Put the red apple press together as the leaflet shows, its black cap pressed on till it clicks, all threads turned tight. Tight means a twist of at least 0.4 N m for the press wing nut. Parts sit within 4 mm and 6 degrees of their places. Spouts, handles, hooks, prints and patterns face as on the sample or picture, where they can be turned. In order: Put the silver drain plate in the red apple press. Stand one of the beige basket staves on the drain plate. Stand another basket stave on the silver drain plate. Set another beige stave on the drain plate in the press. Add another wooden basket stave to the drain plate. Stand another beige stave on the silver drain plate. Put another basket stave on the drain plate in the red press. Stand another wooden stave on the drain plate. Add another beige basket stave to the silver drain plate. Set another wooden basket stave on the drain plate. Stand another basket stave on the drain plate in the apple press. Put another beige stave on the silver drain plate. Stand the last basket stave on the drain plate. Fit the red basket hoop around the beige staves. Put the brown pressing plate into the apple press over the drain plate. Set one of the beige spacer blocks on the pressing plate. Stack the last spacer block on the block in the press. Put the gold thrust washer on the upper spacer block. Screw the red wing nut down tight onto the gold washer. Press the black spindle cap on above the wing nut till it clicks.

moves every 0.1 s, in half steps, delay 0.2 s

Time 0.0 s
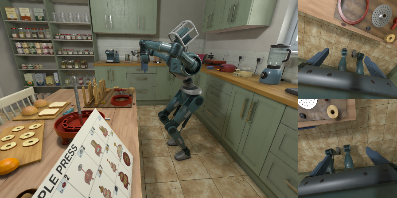C520 R489566649501600500480500598110e507523721 L487555558500600501479499598110e543510508

hold
R500496500 L500496500
R500486500e500486500 L500486500e500486500
R500472500e500470500 L500472500e500472500
R500460500e500460500 L500460500e500460500
R500452500e500456500 L500452500e500456500
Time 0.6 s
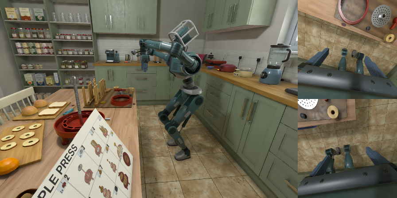C520 R489562649501600500480500598110e507520721 L487552558500600501479499598110e543507508

R500448500e499454498 L500448500e501454502
R500454500e500456500 L500454500e501456502
R500460500e500460500 L500460500e500460500
R500460500e500460500 L500460500e500460500
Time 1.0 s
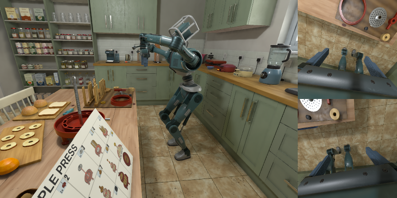C520 R489552649501600500480500598110e507510721 L487542558500600501479499598110e543498508

R500460500e500460500 L500460500e500460500
R500460500e500460500 L500460500e500460500
R500462500e500462500 L500462500e500460500
R500462500e500462500 L500462500e500462500
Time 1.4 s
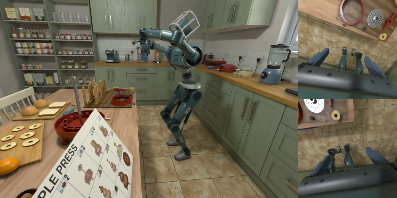C520 R489543649501600500480500598110e507502721 L487533558500600501479499598110e543489508

R500462500e500462500 L500462500e500462500
R500464500e500462500 L500464500e500462500
R500466500e500462500 L500466500e499462498
R500472500e499464503 L500472500e499464498
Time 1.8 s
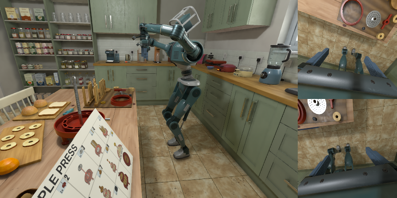C520 R489535649501600500480500598110e507493721 L487525558500600501479499598110e543481508

R500484500e499478503 L500484500e499476498
hold
hold
hold
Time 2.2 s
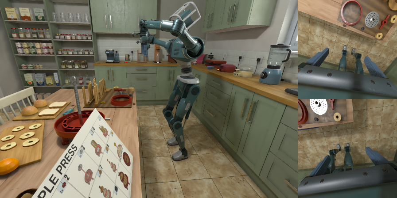C520 R490531649501600500480500598110e507488721 L487521558500600501479499598110e543475508

hold
R499502498500500500460 L503498498
R486516487498498504460 L517500485
R471534475496496509460 L537502472
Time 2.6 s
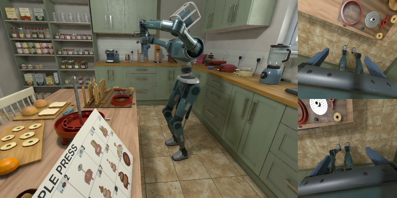C520 R489531649501600500480500598104e507489721 L487521558500600501479499598110e543476508

R455554459495492515460 L557502455
R441570447492490518462 L569502443
R432582440492488521500 L576502439
R428586436491488524500e469530458 L578502438
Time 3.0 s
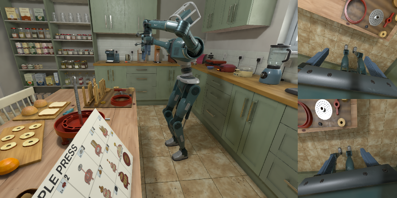C520 R480542641492600496475502597068e503493716 L498521549499600501479499598110e553478499

R428584436491488524500 L577502441
R428584436490488522500 L577502441
R428586436488488523500 L570504445
R428584436489488525500 L560504451
